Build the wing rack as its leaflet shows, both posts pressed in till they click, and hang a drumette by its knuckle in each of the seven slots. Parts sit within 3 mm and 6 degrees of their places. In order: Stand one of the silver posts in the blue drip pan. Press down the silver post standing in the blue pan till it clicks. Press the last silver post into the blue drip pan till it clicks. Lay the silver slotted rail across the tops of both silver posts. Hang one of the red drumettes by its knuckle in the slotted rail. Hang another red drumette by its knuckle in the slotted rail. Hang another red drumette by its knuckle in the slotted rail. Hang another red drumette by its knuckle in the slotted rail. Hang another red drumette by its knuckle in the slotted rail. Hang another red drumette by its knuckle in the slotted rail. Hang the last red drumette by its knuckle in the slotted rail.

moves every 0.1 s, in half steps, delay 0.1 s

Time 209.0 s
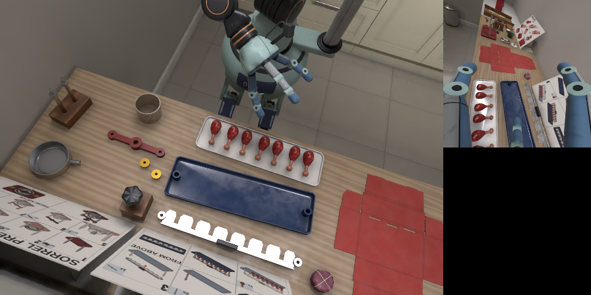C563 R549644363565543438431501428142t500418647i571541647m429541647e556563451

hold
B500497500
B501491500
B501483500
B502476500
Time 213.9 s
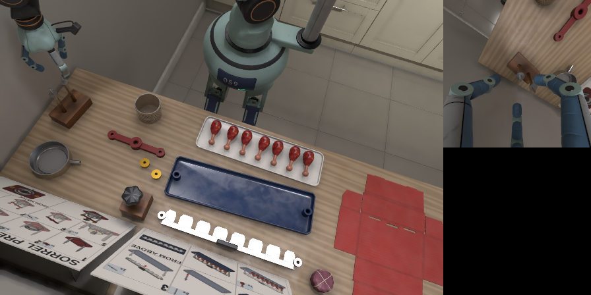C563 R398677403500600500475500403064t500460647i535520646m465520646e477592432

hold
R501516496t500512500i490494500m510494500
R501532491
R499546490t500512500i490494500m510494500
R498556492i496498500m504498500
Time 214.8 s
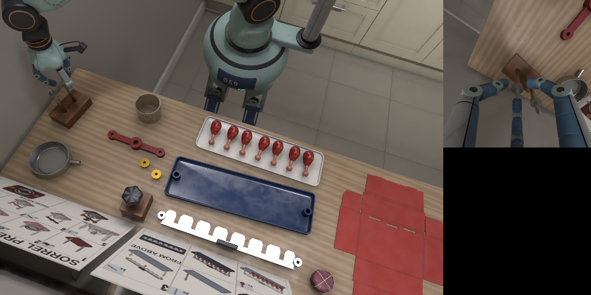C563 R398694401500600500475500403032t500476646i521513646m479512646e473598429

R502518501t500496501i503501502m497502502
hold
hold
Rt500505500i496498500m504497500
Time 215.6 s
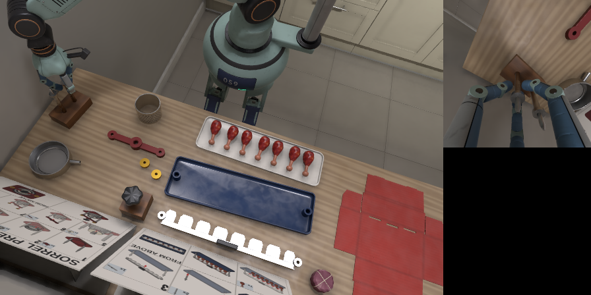C563 R399697401500600500475500403013t500486646i513507647m487507647e472599429

Rt500509496i488493493m512493493
Rt500520489i476487483m524487483
Rt500525482i469482473m531483473
Rt500520487i475485480m525486480
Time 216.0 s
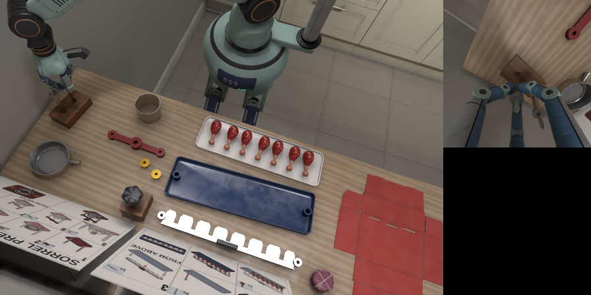C563 R398697401500600500475500403005t500489645i509505645m491505645e472599429

Rt500517490i478487484m522487484
Rt500515491i479487485m521488485
Ri480488485m520488485
Rt500515491i480488486m520489486
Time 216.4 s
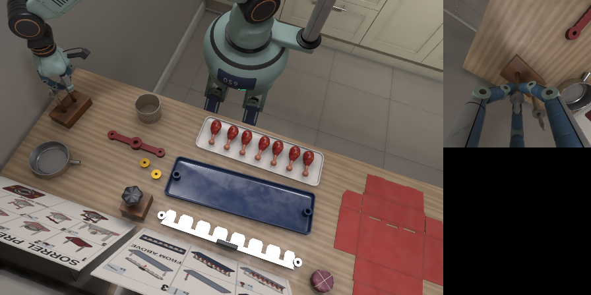C563 R398697401500600500475500403005t500489645i509505645m491505645e472599429

R500496500t500518489i477486482m524487482
R500484500t500527481i467481469m533481469
R500468500t500528479i466480467m534481467
R501450498
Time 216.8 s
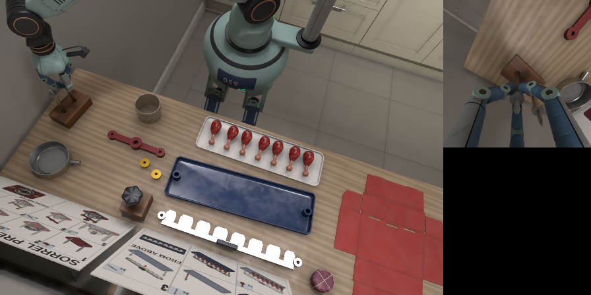C563 R398694401500600500475500403005t500489645i509505645m491505645e473598430

R507438497
R528446487498500503500
R551464476494500506500
R578480465492500509500
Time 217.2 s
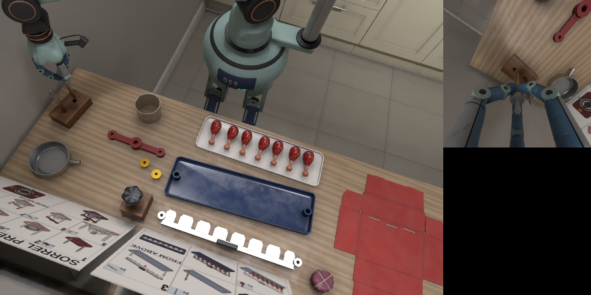C563 R404683398498600498475497403004t500490644i509505645m491505645e481590431

R592492457489500510500
R598498456488500511500
R598498456489502510500
R599498457489500510500
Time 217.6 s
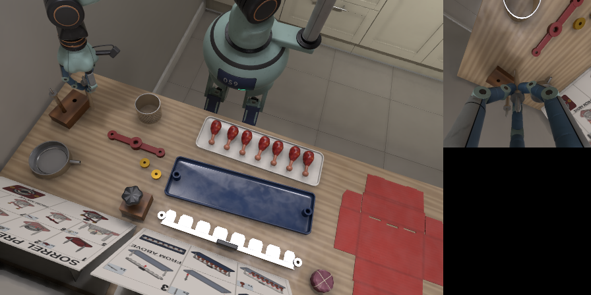C563 R425682388489599489475487404004t500492642i511500644m492508645e498578431

R599498457489500510500t500523484i462487467m533477466
R598500456490500508500i466489470m526479471
R599502455490500505500t500491508i500508504m492498505
R598500456492500502500
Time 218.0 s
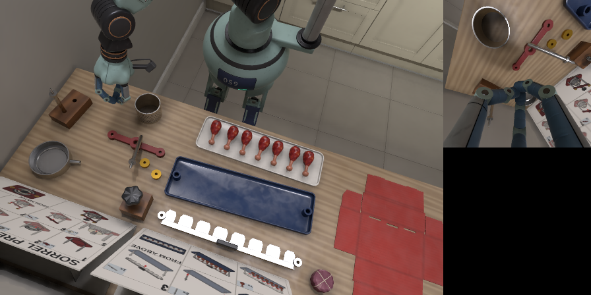C563 R446682378482597482476478405000t500497641i510497643m498507643e513571434

R598500456493498500500t500492506m494498503
R596500455494498498500t500507496i480495490m515489490
R597500453495500497500t500500501i499501500m499500500
R597500453494500494500t500499501
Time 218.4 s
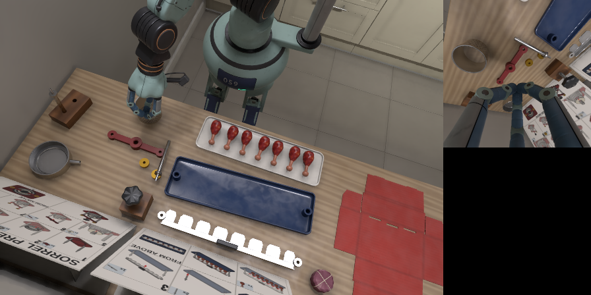C563 R468682368482596477477473406000t500492645i507503645m494503645e522569436

R596500455495498492500
R596500455495498492500
R596500455495498492500
R599500455497498491500
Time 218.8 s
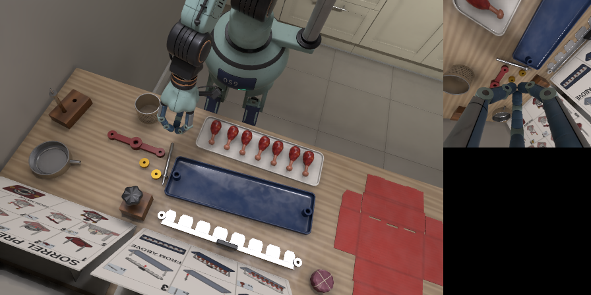C563 R489682359486596474476471407003t500490646i508505646m492505646e527568436

R597500453497498491500
R597500453497498491500
R597500453498498492500
R597500453500498493500
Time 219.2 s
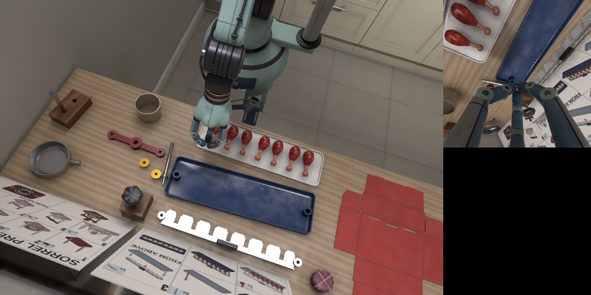C563 R511682349492596472476471407003t500490646i508505646m491505646e530568433

R598502452503498492500
R597500451504500493500
R597500451506500494500
R595500452508500495500
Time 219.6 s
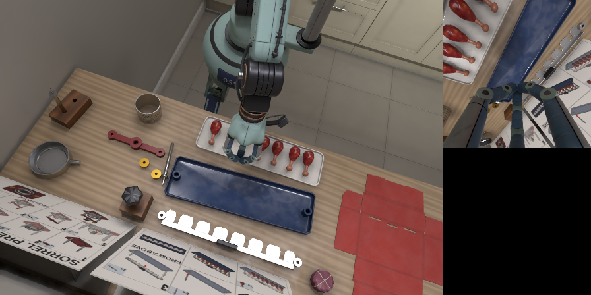C563 R532682338496597475475475407003t500490646i508505646m491505646e534571425

R597502453512498496500
R598502452515498495500
R597500451514500497500
R598500452514500497500
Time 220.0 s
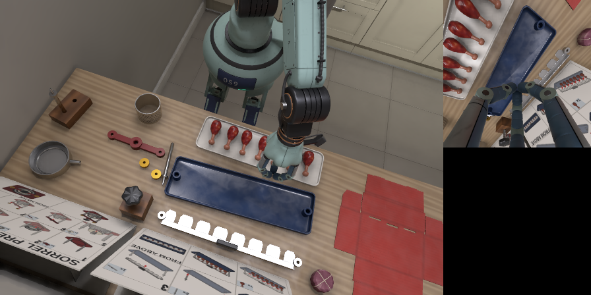C563 R554682328498599485475485404003t500490646i508505646m491505646e541578412

R597502453514500497500
R594502454516500498500
R589504455514500497500
R568514465511500498500
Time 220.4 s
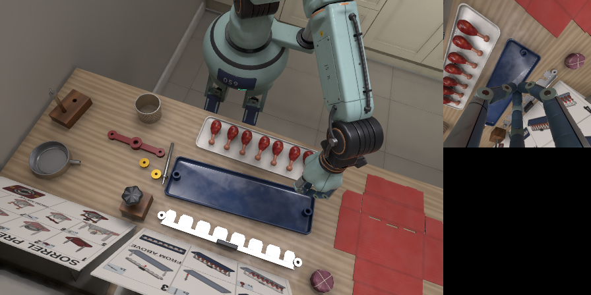C563 R572682319498600496474495403003t500490646i508505646m491505646e549587401

R542522480507500497500
R520524491
R506522499
R500512500
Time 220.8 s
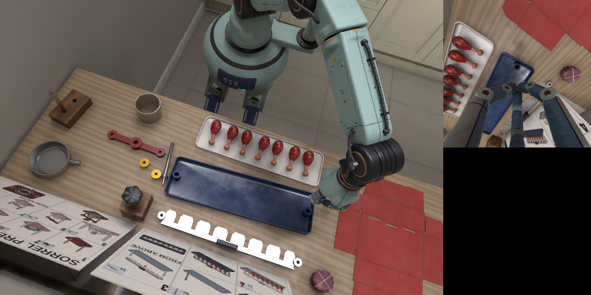C563 R581687316500600500474500403003t500490646i508505646m491505646e555597393

hold
hold
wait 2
R485502509498506499500t500488500i511506500m490506500
R466504519496516499500
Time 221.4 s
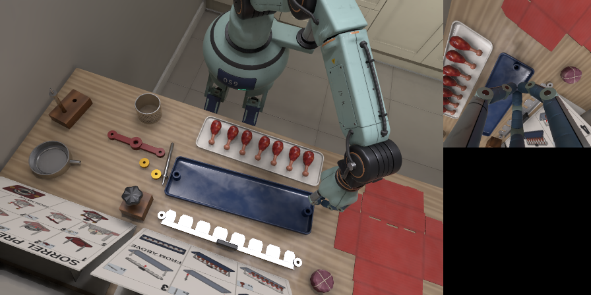C563 R580688316500600500474500404004t500490647i509505646m491505646e554596394

R447506530492526497500t500490500
R433508537491534496500
R426508540489536495500
R427508538489536495500
